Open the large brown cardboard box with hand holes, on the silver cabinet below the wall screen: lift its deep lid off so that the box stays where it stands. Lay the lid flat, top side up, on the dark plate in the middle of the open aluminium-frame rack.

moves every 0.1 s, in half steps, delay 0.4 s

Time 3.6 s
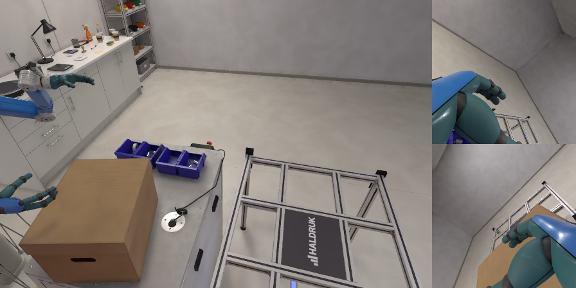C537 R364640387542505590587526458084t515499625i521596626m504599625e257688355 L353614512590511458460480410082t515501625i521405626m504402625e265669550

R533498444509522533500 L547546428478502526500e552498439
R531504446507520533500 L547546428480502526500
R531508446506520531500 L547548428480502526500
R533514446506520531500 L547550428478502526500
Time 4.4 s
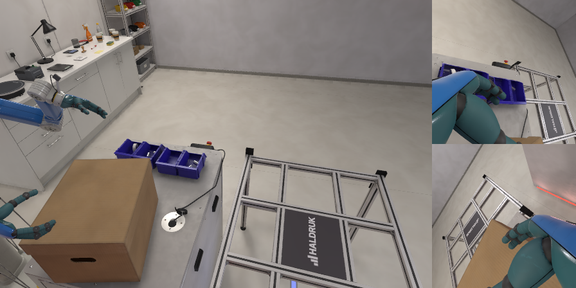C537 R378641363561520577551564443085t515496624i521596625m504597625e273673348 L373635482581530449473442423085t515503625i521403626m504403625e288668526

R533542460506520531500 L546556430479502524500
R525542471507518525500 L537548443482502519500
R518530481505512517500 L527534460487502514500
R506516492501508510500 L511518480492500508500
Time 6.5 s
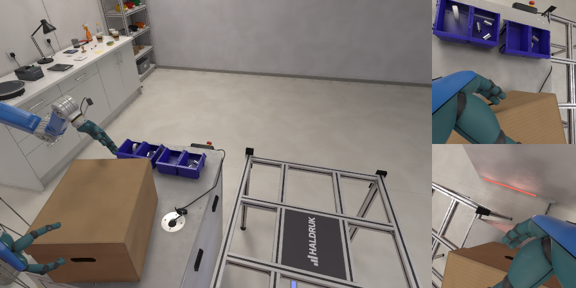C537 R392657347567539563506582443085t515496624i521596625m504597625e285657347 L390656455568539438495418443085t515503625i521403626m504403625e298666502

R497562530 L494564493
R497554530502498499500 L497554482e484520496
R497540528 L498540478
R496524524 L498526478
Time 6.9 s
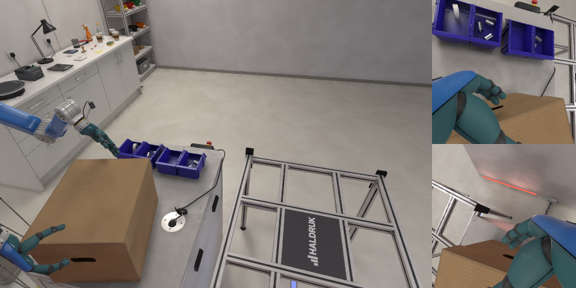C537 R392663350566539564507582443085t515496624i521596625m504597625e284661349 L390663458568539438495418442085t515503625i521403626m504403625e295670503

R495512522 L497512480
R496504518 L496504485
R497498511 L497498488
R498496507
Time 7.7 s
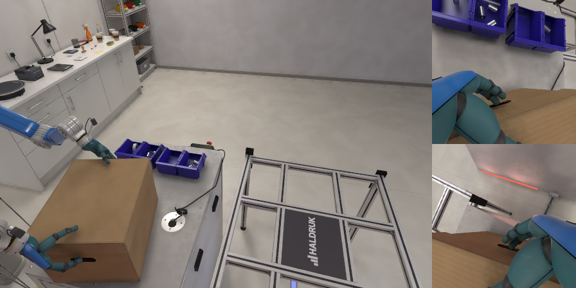C537 R391677359566539565507582443085t515496624i521596625m504597625e280669354 L390677451568540438495418442085t515503625i521403626m504403625e290675500

Rt500512500i500489500m500488500 Lt500490500i500511500m500512500
Rt500500501i500502500m500501500 Lt500492500i500504500m500501500
Rt500501501i500502501m500501500 Lt500497500i500504500m500499500
Ri500502500 Lt499500500i500501500m500501500
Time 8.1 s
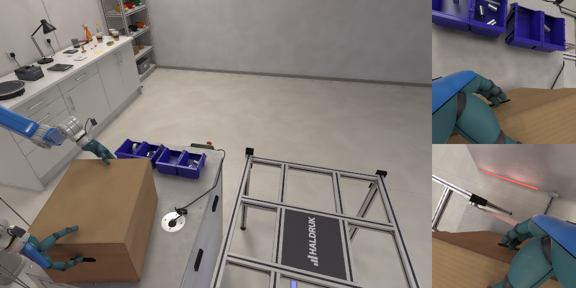C537 R391677359566539565507582443074t515502624i521591626m504591625e280669354 L390677451568540438495418442075t515498625i521409626m504408625e291675500

Rt500506500i500496500m500497500 Lt500497500i500503500m500504500
Rt500504500i500497500 Lt500495500i500503500m500505500
Ri500498500 Lt500493500i500504500m500506500
Lm500506499
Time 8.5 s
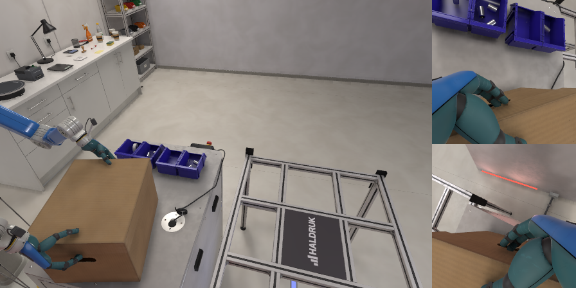C537 R391677359566539565507582443067t515507625i521588626m504590625e280669354 L390677451568540438495418442063t516491625i521416626m504410625e291675500

Ri500499500m500496500 Lt500493499i500503499m500507499
Rt500503500
Lt500492499m500507499
Li500501500
Rt500504499
hold
Ri500499499m500495499
Rt499505500i500497500m500494500 L498498499t499489499i500504500m500510499
Rm500493500 L496498499
Rt499506500i500498500
hold
Lt499491500i500502500m499508500
hold
L498496499t499492500i500501500
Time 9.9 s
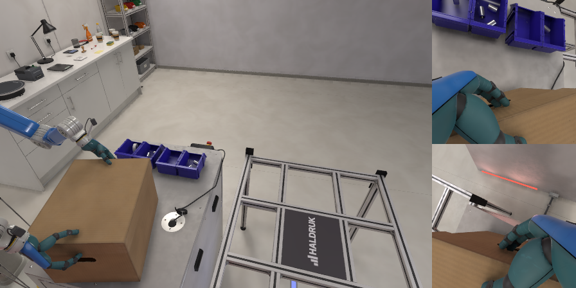C537 R391677359566539565507582443060t516510625i521581626m505589626e280669354 L390677451568540439495419442057t516489624i521422625m505412625e291675500

R499492502 L498492499
R499486502500500500500 L498486499
R499474502 L497474497m500508499
R497464505t500506500i500498500m500492499 L497464497
R495454505t500507500m500491499 L495454497
R495448505t500508500i500497500 L495448497
R497442505t500508499m500490498 L497442497
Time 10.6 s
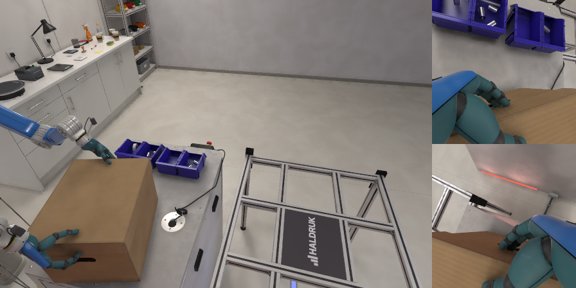C537 R392675359566540564507582443059t515511625i521581625m505589626e281668354 L390675451568540439495419442056t516488625i521423625m504411626e291674500

R497442505 L498442499e524470498
R498442507 L497440497
R496440509 L497440497
R497442511 L496440493
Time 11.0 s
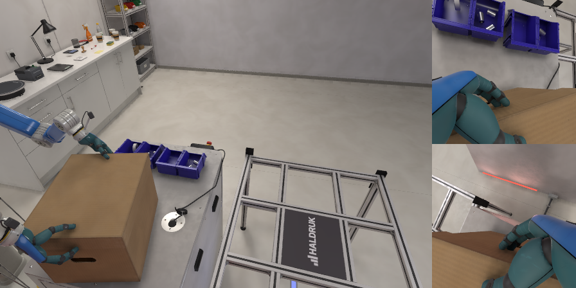C537 R391667359566539564507582443057t516512625i521580625m505590626e283666353 L390668451568540439496419442056t516488625i521422625m504411626e293672499

R497446511 L496446491
R497456511 L497456490i499503500
R497464513 L499464490
R499480513t498506500i499496500 L497478490t498494499i499505500m501510499
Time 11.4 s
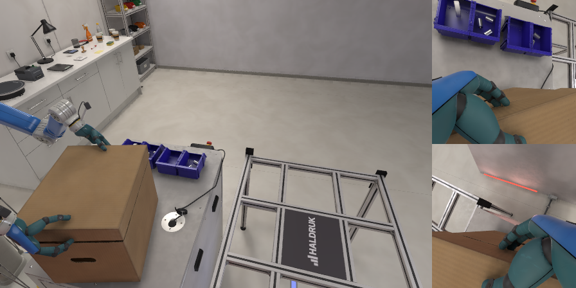C537 R391657360566539564507582443057t516513624i521581625m505590625e286661353 L390657451568540439496419442056t516488625i522422625m504411626e297666499

hold
hold
R497496513 Li499504500
hold
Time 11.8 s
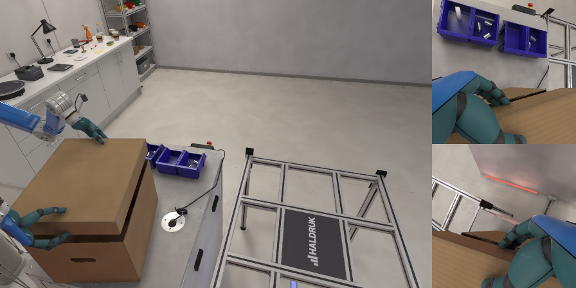C537 R391649360566540564506582442057t517513624i522582625m504590625e288657352 L390649450569540439496419442056t517487625i522421625m504410626e301662497

L497494490t497496500m500510499 B500501500
Rt496506499 Li499503500 B500504499
B500508498
L497496495t497495500 B501512497
Lt497494499i499505499 B501517496
B502521496
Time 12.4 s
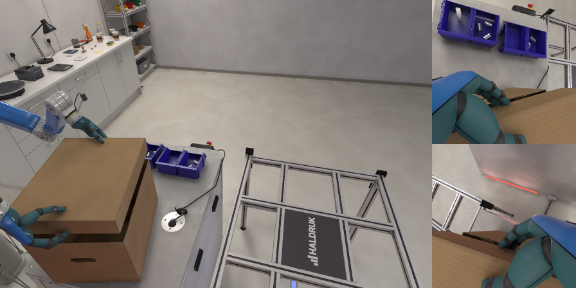C537 R391649360566540564507582442057t517513625i522582625m504590625e289656352 L390649451569540440496419442056t517487624i522421626m504410626e301661497

Li499506499m501511499 B502525495
B502529493
B502533492
B502537492
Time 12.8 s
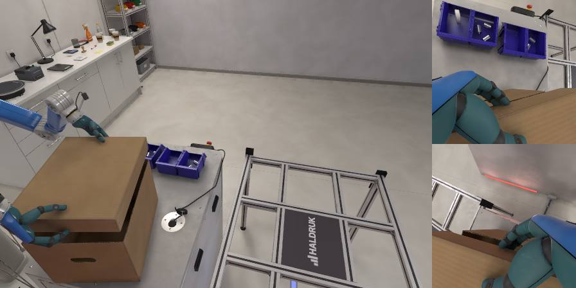C537 R391649363567539563506582443058t517513624i522582626m504590625e289656359 L391649454568540439495419441056t516487624i522421625m504410626e303662504

B503541491
Li498505500 B503545490
B503547489
B504551488
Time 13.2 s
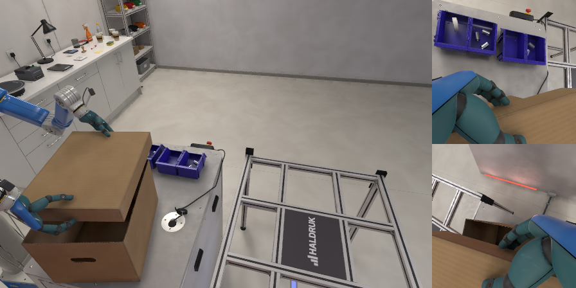C537 R391649372568540562505582442058t517513624i522582626m504590625e289656368 L393649462567540438494419442056t516487624i522421625m505410626e305662512

B504554488
B504558487
B504560486
B505563486
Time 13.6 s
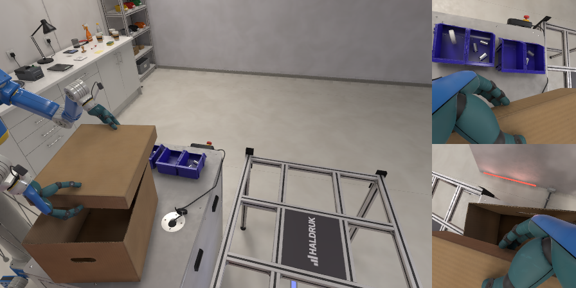C537 R392649385570539560503582442058t517513624i522582626m504590625e289656384 L396649476565540436493419442056t516487624i522421625m505410626e310662528

B505565486
B505567485
B505569484
Rt496505500i499495500m501490500 B506570484
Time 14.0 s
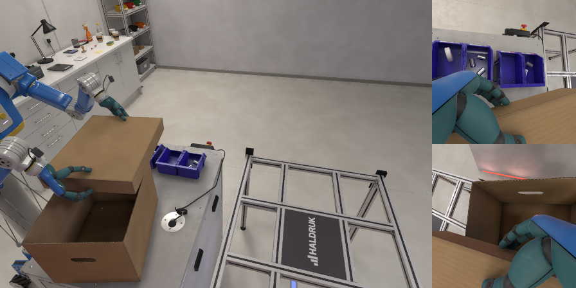C537 R393649402572540557501582442058t516513624i522582626m504590625e291656405 L401649493563540433490419442056t516487624i522421625m505410626e317661548

B506572484
Lt498495500i499504500m500510499 B505574483
Rm500488499 B505575483
B506574483
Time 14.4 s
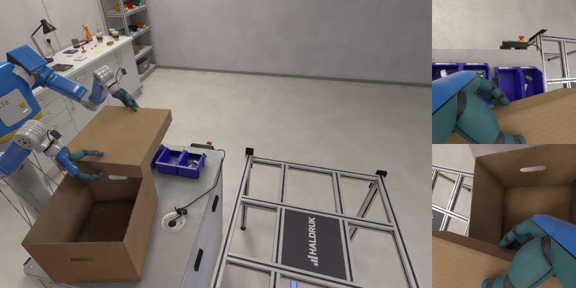C537 R396649423575540554498582442058t516513624i522582626m504590625e294656430 L408649513559540430488419443056t516487624i522421625m505410626e326661572

Li499505500 B506575483
Lt498494499i499506499 B506576483
Lm501511498 B506575483
B506575483
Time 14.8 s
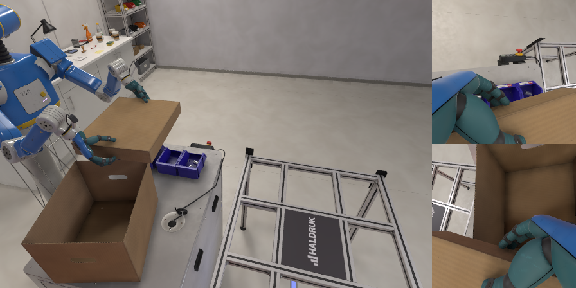C537 R401649448578539549495582442058t516513625i522582626m505590626e299656464 L417649537555540427485419444056t516487624i522420626m504410626e341661604

Lt498494500m501511499 B506575483
Li498505500 B505574483
B505572484
B505571484
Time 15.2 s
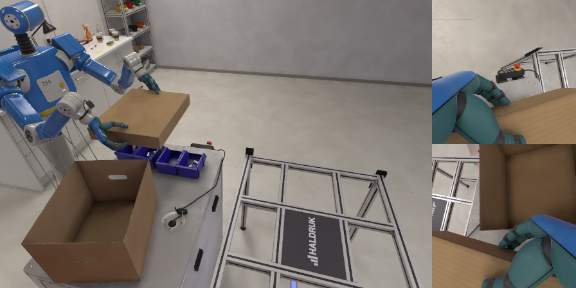C537 R405649467580539546492582443058t516513625i522582626m505590626e304656485 L426649556552540425482419444056t516487624i522420625m504410626e351661623

B506570484
B505567485
B505566485
B505563486
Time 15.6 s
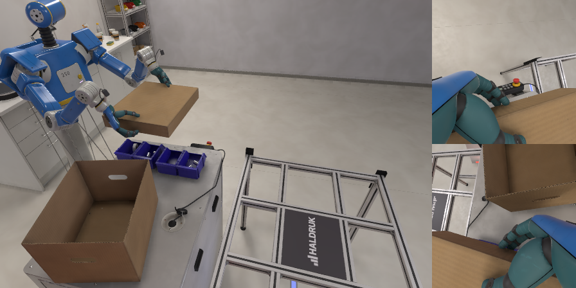C537 R412649490582540542489582443058t516513625i522582626m505590626e311656512 L437649577548540422479419445056t516487624i522420625m505410625e365661647

B505561486
B504558487
B504556487
B504552488
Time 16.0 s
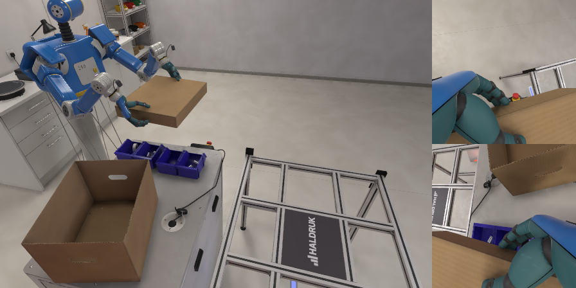C537 R418649509584540538487582444058t516513625i522582626m505590626e319656536 L448649595544540420477419447056t516487624i521420625m505410625e379661669

B503549489
B503545490
B503542491
B503538491
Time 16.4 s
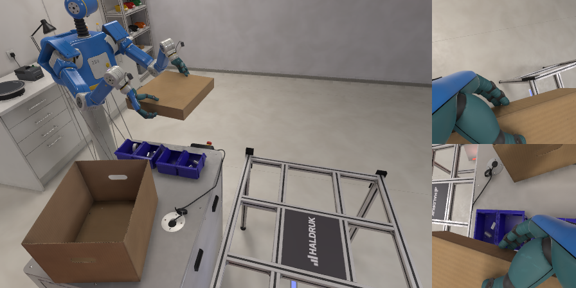C537 R426649528585540534484582444058t516513625i522582626m505590626e329656562 L459649612541540418474419448056t516487624i521420625m505410625e396661691

B502535492
B502530493
B502526494
B502522495
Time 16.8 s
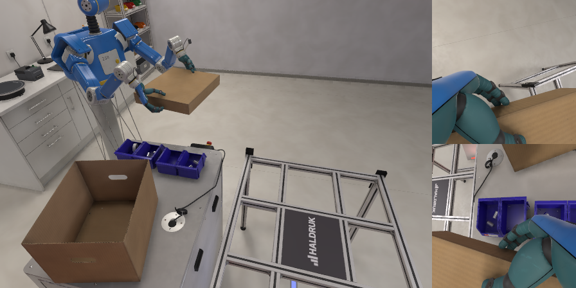C537 R431648541586540531482582445058t516513625i522582626m505590626e335656577 L467649624538540417473419449056t516487624i521420625m505410625e406661704

B501518496
B501514497
B500509498
B500505499
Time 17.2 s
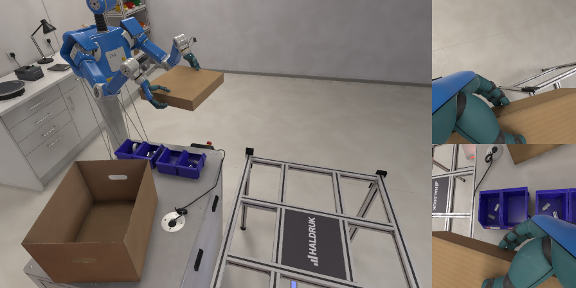C537 R435648549587540529481582445058t516513625i522582626m505590626e339656586 L473649632536540416472419449056t516487624i521420625m505410625e412661712

hold
B502502499
B505505498
B508509497
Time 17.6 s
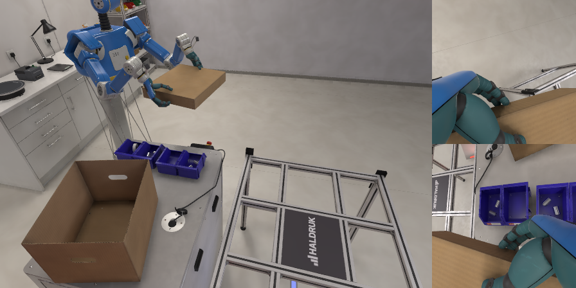C537 R437649552587540529481582445058t516513625i522582626m505590626e341656589 L475649635536540416471419449056t516487624i521420625m505410625e414661714

B510512497
B512515496
B515518494
Ri498495499m501489499 B517520493
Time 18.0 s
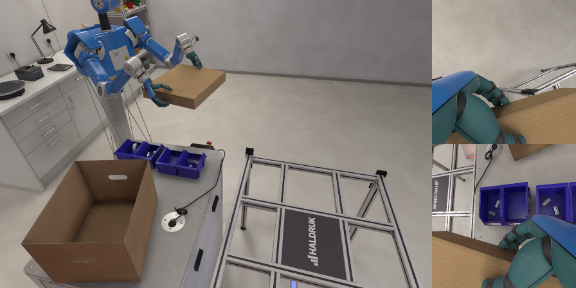C537 R437648551587539529481582446058t516513625i522582626m505590626e342656590 L475648634536540416471419449056t516487624i521420625m505410625e416661715

B519522493
B522525492
B525528491
B526531491
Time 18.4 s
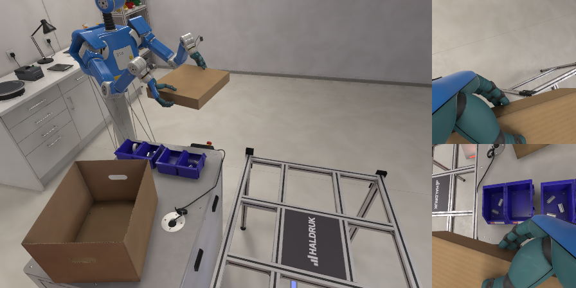C537 R443649552588539527480582446058t516513625i522582626m505590626e348656592 L482649634534540415470419450056t516487624i521420625m505410625e424661716

B528534490
B531536489
B533538488
B535541487
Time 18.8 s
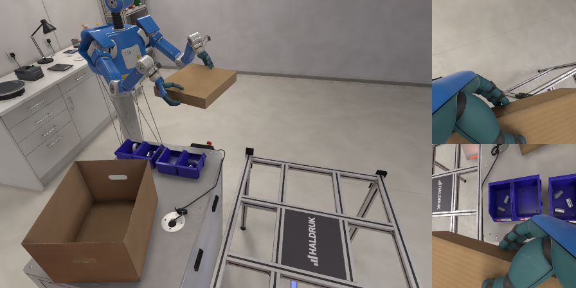C537 R454649554588539525479582446058t516513625i522582625m505590626e362656597 L495649635532540414469419450056t516487625i521420625m505410625e442661719

B536542487
B538544486
B540546486
B541548485
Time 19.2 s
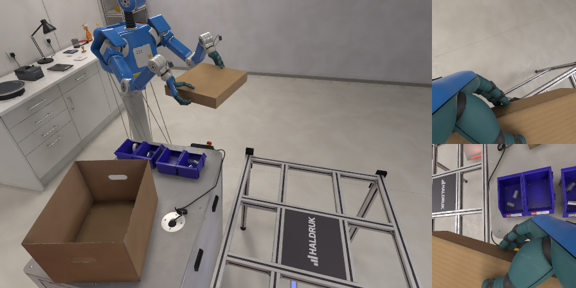C537 R467648556589539522477582447058t516513625i522582625m505590626e375656601 L511649635529540413467419451056t516487625i521420625m505410625e457661720

B543549484
B543550484
B545552484
B546554484
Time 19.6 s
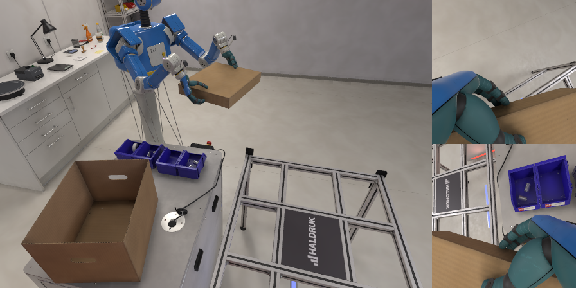C537 R485649558590539519475582448058t516513625i522582625m505590626e394656606 L532649635526540412466419453056t516487625i521420625m505410625e482661722

B547555483
B548555483
B549556482
Lt499494499i499506499m499511498 B549556482
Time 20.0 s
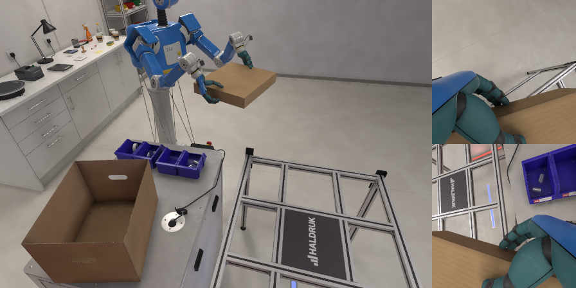C537 R505649559591539514473582449058t516513625i522582625m505590626e417656611 L556649634522540411463419454056t516487625i521420625m505410625e510661723

B549557482
B549557482
B550558482
B549557483
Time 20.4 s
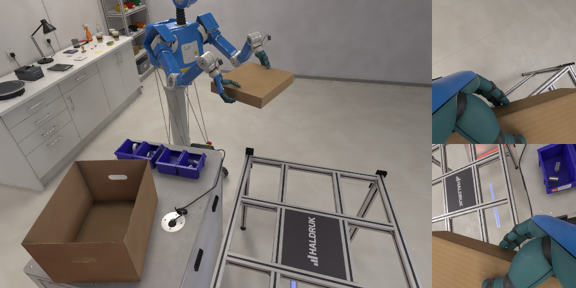C537 R527649559591539509470582451058t516513625i522582625m505590626e442656616 L582649631517540410461419457056t516487625i521420625m505410625e541661722

B550557482
B550557482
Lt498495500i499505500m501510499 B549557482
B549556482
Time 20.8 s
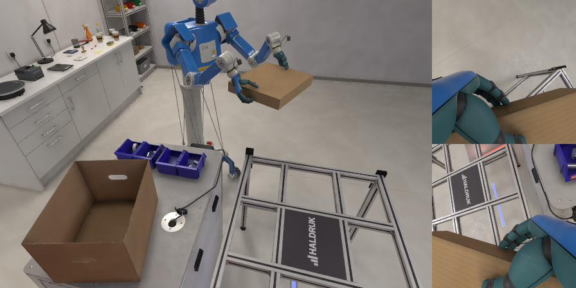C537 R553649557592539504467582453058t516513625i521582625m505590626e475656620 L612649626511540409458419459056t516487624i521420625m504410625e581661719

B548555483
Lt498494500 B547554484
B546554483
Lt497493499i499506499m500511499 B545552483
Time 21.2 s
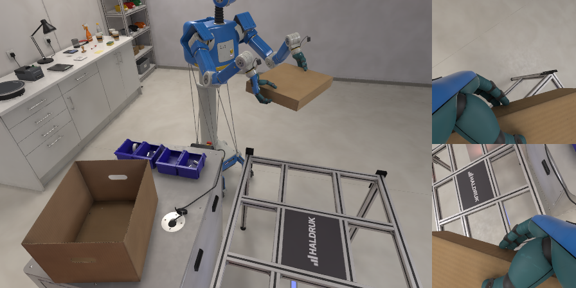C537 R576649554592539499464582455058t516513625i521582625m505590626e501656621 L639649620506540409456419461056t516487624i522420625m504410625e612661715

B544551484
B542549485
Li499506500 B541548485
B540546486
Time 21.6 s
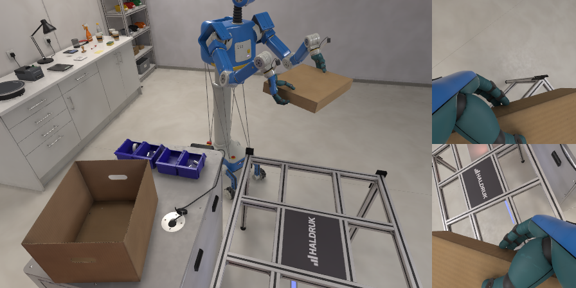C537 R595649551592540495462582456058t516513625i521582625m505590626e520656621 L661649614502540408455419463056t516487625i522420625m504410625e634661710

B538544486
B536542487
B534540488
Lt497495500i499505500 B533538488
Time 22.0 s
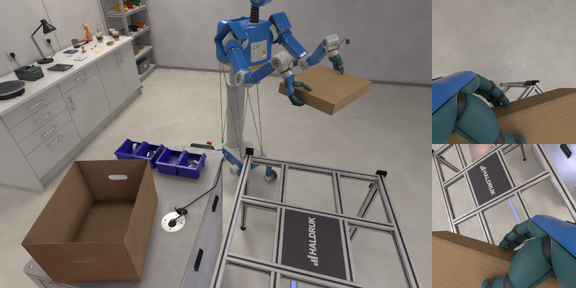C537 R617649546591540490460582458058t516513625i521582625m505590626e548656620 L686649605497540408453419466056t516487624i522420625m504410625e668661702

B530535489
B529533490
Lm501511499 B526531490
Lt497494499i499506499 B524529491
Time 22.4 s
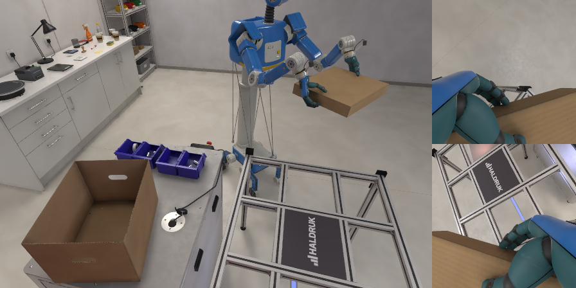C537 R633649542591540486458582460058t516513625i521582625m505590626e567656618 L705649598494540409451419468056t516487624i522420625m504410625e689661696

B522526492
Lt497493499 B520523493
Lm500512499 B517520494
B515517495
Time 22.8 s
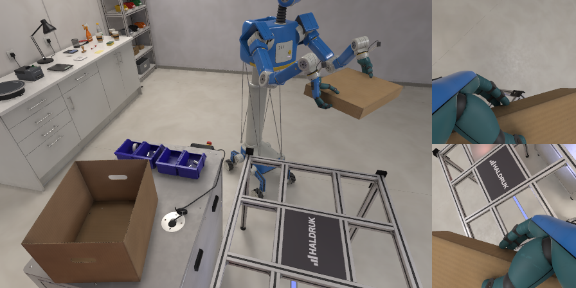C537 R646649538590540483457582461058t516513625i521582625m505590626e581656617 L719649592491540409450419469056t516487625i522420625m504410625e706661691

B512514495
B510512496
B507509497
Lt497494500i499505500m501511500 B505506498
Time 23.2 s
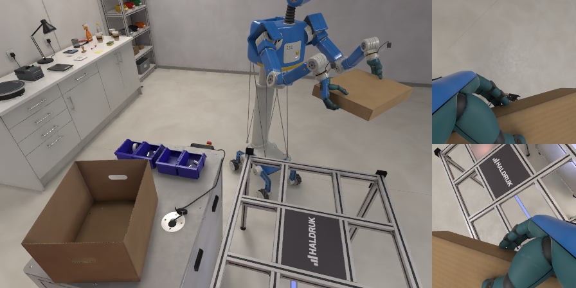C537 R654649535590540482456582462058t516513625i521582625m505590626e589656616 L728649588489540409450419470056t516487624i522420625m505410625e715661688

hold
B503501498
B508502493
B517503485
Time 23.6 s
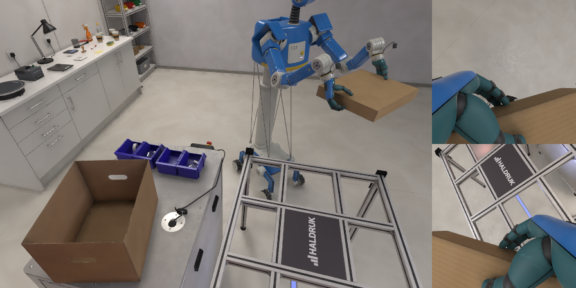C537 R658649534590540481456582463058t516513625i521582625m505590626e594656615 L732649585488540409450419471056t516487624i522420625m504410625e721661685

B525504478
B533506472
B540507465
B546508459
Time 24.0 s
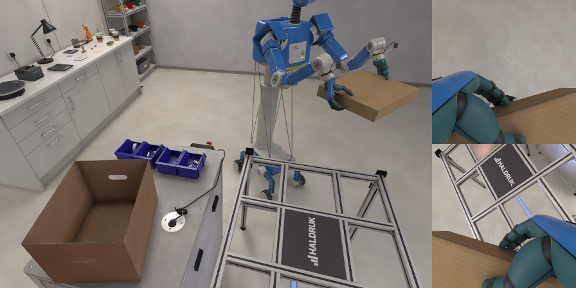C537 R657648533590539480456582463058t516513625i521582625m505590626e595656614 L732648584487540409449419472056t516486625i522420625m505409626e723661683

B553509454
B558509450
B561509446
B565510443
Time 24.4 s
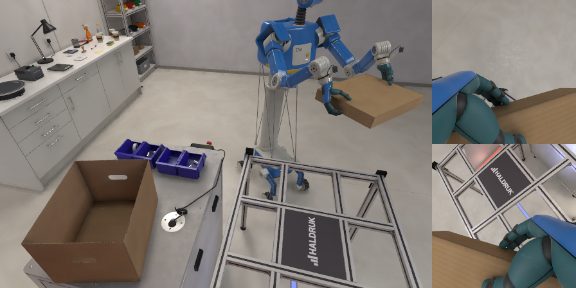C537 R649649519588539472453582467058t516513625i521582625m505590626e594656606 L728649564479540411447419476056t516486625i522420625m505409626e727661664

B569510440
B571510439
B570510439
B569510440
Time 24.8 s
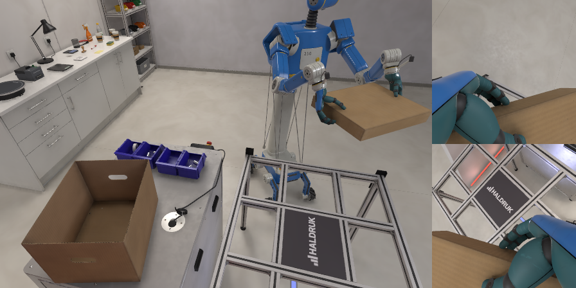C537 R633648498582540459448582474058t516513625i521582625m505590626e590656592 L717649530466540415444419484056t516486625i522420625m505409626e730661629

B568510440
B565510443
B563510445
B559509449
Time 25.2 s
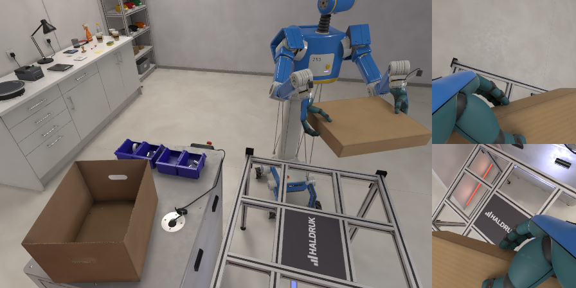C537 R608649475574540445444582484058t516513625i521582625m505590626e583656575 L697649491451540422442419494056t516486625i522420625m505409626e728661587

B552508454
B546508459
B540507464
B534506470
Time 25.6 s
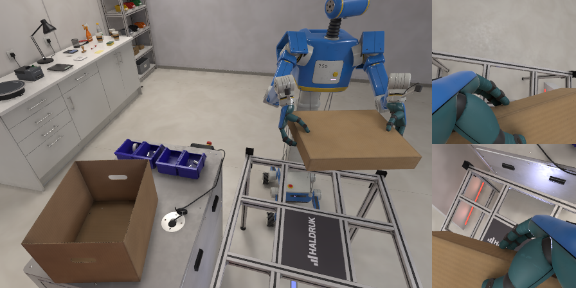C537 R580649458563540433443582494058t516513625i521582625m505590626e573656561 L671649458438540432442419505056t516486625i522420625m505409626e718661547

B526505477
B518503484
B510502491
hold
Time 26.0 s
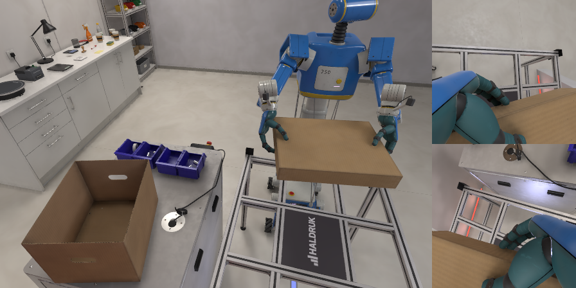C537 R558649448554540426442582502058t516513625i521582625m505590626e565656552 L648649437430540441443419512056t516486625i522420625m505409626e707661520

hold
hold
hold
hold
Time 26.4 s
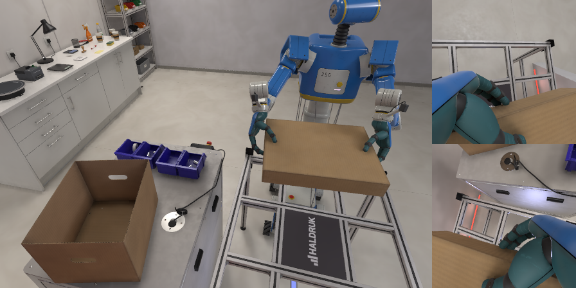C537 R548649446550540423443582505058t516513625i521582625m505590626e561656549 L638649430427540444444419515056t516486625i522420625m505409626e701661509

hold
R502500499500500500500 L502500499500500500500
R503506503e501508498 L503506503e499508498
R505516505e501520498 L502518506t498493499i499505499m500513498e498520499
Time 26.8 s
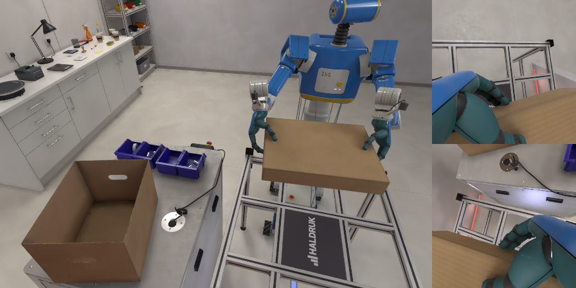C537 R549648447550539423442582504058t516513625i521582625m505590626e561656549 L638648431427540444444419515056t516486625i522420625m505409626e701661509

R507530502t498508499i500498500e501532498 L499530504m500511498e496534499
R504542501e501540498 L499540502e496540501
R504552499e504548499 L496552501t499492499i499502500m500509499e499548502
R504552501e504548499 L497552503t499493500i500501501e499548502
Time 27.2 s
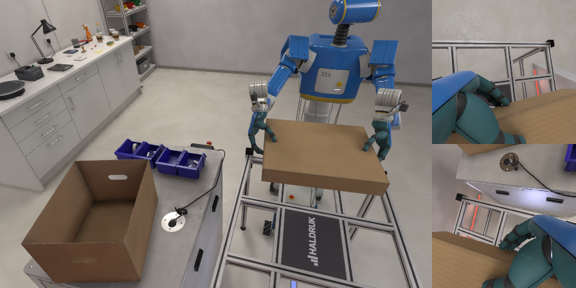C537 R548649446550540423442582505057t515512625i521580625m505589626e561657549 L638650430428540444443419515056t515487625i521422625m505411626e701662509

R506546500e503546497 L499546502i500501500e498546501
R507542502e501544498 L499540504e496544499
R507542502e501544498 L499542504t500494500m500508499e496544499
R507542502e501544498 L499542504i499500500e498544499
